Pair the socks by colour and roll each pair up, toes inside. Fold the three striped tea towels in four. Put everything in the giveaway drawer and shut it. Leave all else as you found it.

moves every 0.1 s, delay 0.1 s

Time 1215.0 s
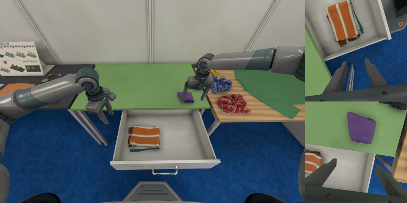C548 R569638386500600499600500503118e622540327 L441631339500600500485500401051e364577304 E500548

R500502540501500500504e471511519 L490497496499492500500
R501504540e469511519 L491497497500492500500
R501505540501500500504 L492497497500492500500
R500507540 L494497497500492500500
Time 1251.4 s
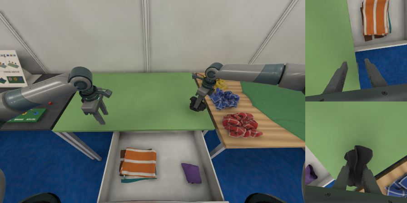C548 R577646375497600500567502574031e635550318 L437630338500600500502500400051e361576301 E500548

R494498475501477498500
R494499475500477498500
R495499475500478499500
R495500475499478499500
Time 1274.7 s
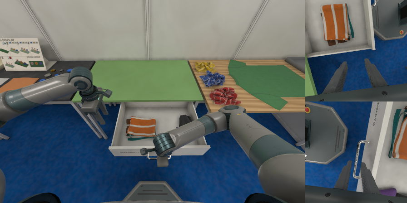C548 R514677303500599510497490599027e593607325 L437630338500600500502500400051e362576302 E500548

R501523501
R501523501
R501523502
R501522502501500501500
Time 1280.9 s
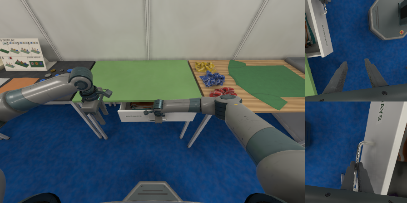C548 R512694378499597524497476597010e585596333 L437630339500600500502500400051e362576302 E500548

R501499532504501500500
R501499530
R501499526
R501499524
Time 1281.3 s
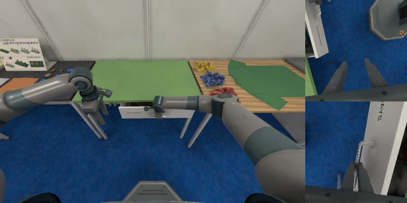C548 R512694386499597525497475597010e582596334 L437630338500600500502500400051e362576302 E500548

R501499521
R501499519
R501499517
R501499515
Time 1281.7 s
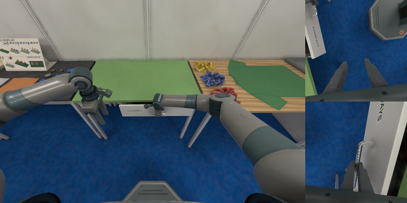C548 R512694391499597526497474597010e580596334 L437630338500600500502500400051e362576302 E500548

R501499513
hold
hold
hold
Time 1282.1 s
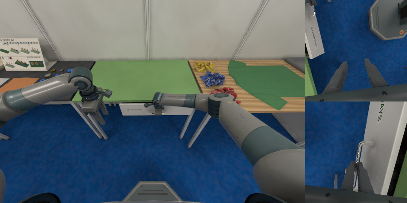C548 R512694393499597526497474597010e579596335 L437630338500600500502500400051e362576302 E500548

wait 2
R501498507
R501497508
R501497509
R501497511
R501497511
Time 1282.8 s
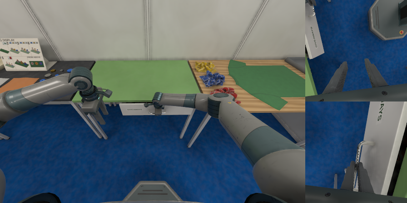C548 R512694393499597526497474597010e579596335 L437630338500600500502500400051e362576302 E500548

R501497512
R501497512
R501497512
R501497512e493496503
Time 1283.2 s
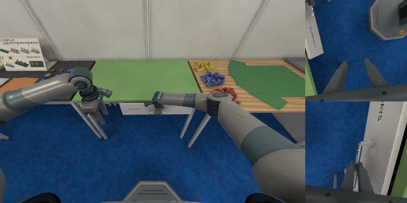C548 R512694395499597526497474597010e578596335 L437630338500600500502500400051e362576302 E500548

R501497512
R501497512
R501497511
R501497512
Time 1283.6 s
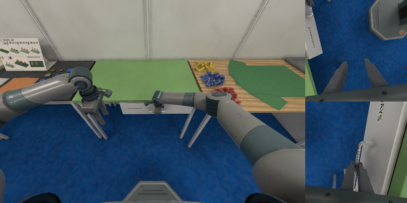C548 R512694397499597526497474597010e576595335 L437630338500600500502500400051e362576302 E500548

R501497512
R501497512
R501497511
R501497511
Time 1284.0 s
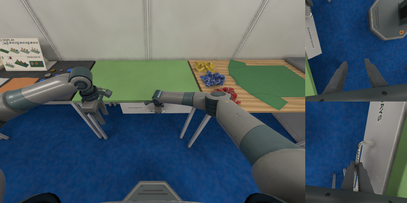C548 R512694398499597526497474597010e575594335 L437630338500600500502500400051e362576302 E500548

R501497511
R501497512
R501497512
R501497512
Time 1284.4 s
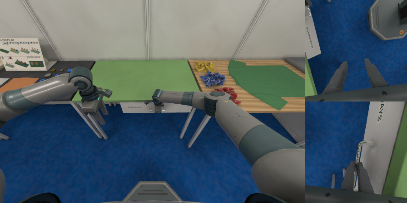C548 R512694400499597526497474597010e575595336 L437630338500600500502500400051e362576302 E500548

R501497511
R501497511
R501497511
R501497512
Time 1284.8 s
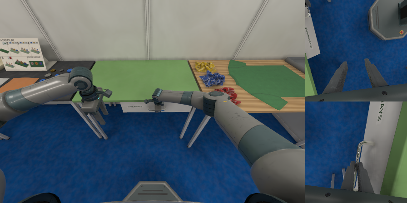C548 R511694401499597525497475597010e573595336 L437630338500600500502500400051e362576302 E500548

R501497514
R502497516
R501500500500500500507
hold
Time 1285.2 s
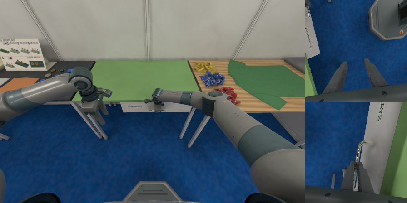C548 R511694402499597524497476597010e572595336 L437630339500600500502500400051e362576303 E500548

hold
hold
hold
hold
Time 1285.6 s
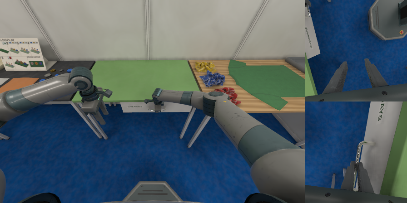C548 R512694401500597524497476597010e573595335 L437630338500600500502500400051e362576301 E500548

R500499500501500500510
R500498500
R500498499
R501498498500500500506
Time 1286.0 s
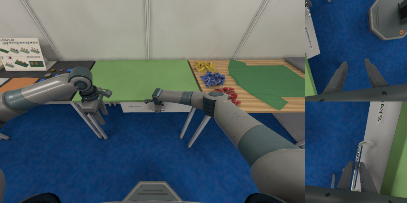C548 R511694401500597525497475597020e573595335 L437630338500600500502500400051e362576301 E500548

hold
R502498498
R501495498
R501490497
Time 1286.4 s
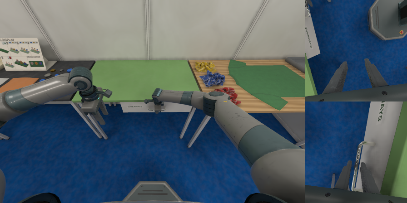C548 R512694400500597525497475597026e574594335 L437630338500600500502500400051e362576301 E500548

R501482495
R501476493
R501471491
R501468490500500500507
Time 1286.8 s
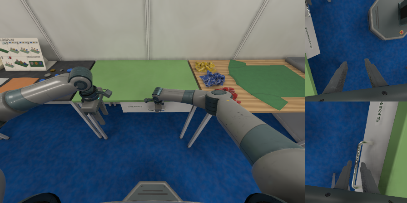C548 R512689399500597525497475597026e577591336 L437630338500600500502500400051e362576301 E500548

R503466487499500500500e515480505
R505466483498500501505
R511464478497501500500
R516463473497501500506
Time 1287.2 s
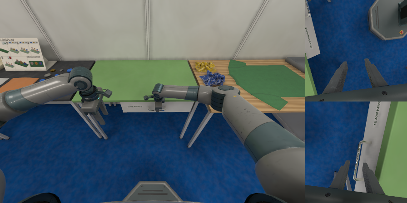C548 R512679396500597525497475597038e582586337 L437630338500600500502500400051e362576301 E500548

R520461470496501500500
R524461467496500500506
R526462466496500500500
R527463465496500500504
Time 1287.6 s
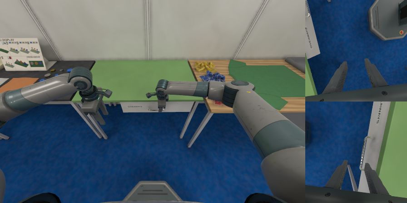C548 R518666386499598521498479598050e595578336 L437630338500600500502500400051e362576301 E500548

R527465466495500500500
R528466467494500500504e532478492
R529468467493500500500
R531469467493500500504
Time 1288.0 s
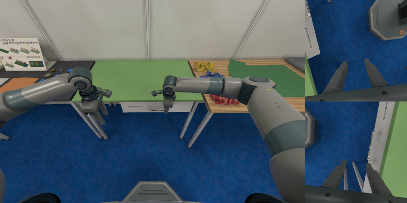C548 R527655376499599516498484599058e607572334 L437630338500600500502500400051e362576301 E500548

R533471466493500500500
R535471466493500500504
R537472466493500500500
R538472466493500500504
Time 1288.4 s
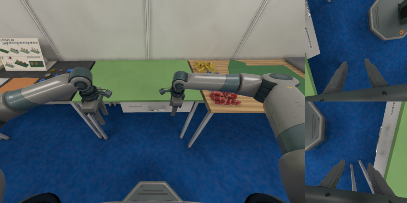C548 R536647367499599510498490599066e615568330 L437630338500600500502500400051e362576301 E500548

R540473465493500499500
R539475466493500499500
R529482475
hold
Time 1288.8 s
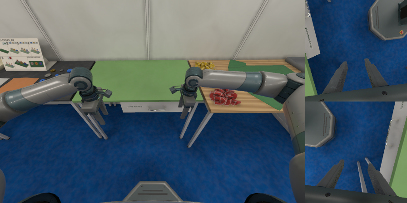C548 R550638355500600502498498600070e629562322 L437630338500600500502500400051e361576301 E500548

hold
hold
hold
hold
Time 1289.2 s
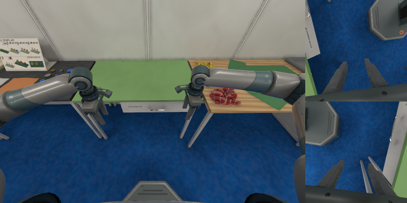C548 R552636353500600501498499600070e631561321 L437630338500600500502500400051e362576301 E500548

hold
hold
hold
hold
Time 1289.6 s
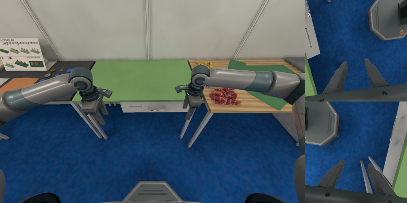C548 R552636353500600501498499600070e631561321 L437630338500600500502500400051e361576301 E500548

hold
hold
hold
hold
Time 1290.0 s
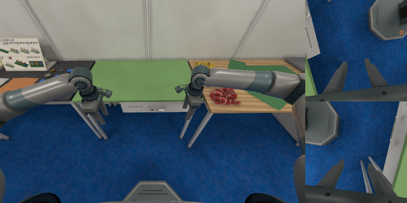C548 R552636353500600501498499600070e631561321 L437630338500600500502500400051e362576301 E500548

done
